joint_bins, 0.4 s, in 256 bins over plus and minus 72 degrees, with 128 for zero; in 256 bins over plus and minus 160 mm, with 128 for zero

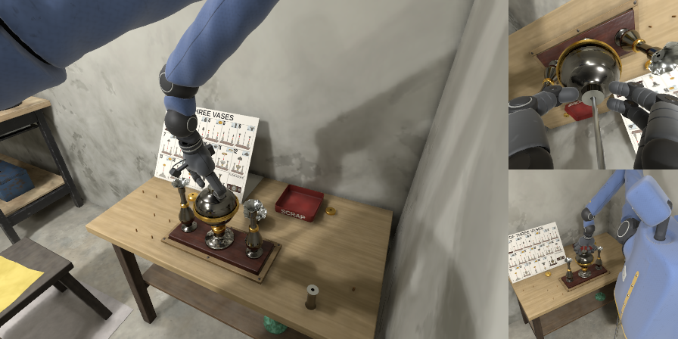R joints 33 117 -74 138 -48 -27 111, 273 -695 968, 11 -27 -96, 99 1 11, 45, tips 0 -34 159, 15 33 160, -15 34 160. Torso joints 806. Base. Camera -375 -378 1493, 67 -50 -54, -61 -79 -2

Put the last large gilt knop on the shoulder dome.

127 118 148 129 105 132 145 85 128 128 128 128 128 128 128 128 128 129 128 128 128
